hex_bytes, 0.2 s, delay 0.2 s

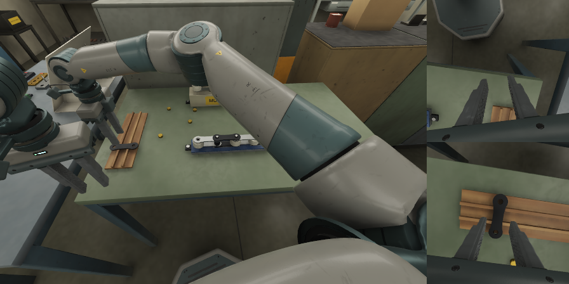R -359 449 422, 0 100 0, -7 0 100, 44. L -290 366 185, 0 100 0, -93 0 -36, 38. Camera 533, 0 75 66, 100 0 0

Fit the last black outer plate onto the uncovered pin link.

804806953800800800A72800800800800800800B30
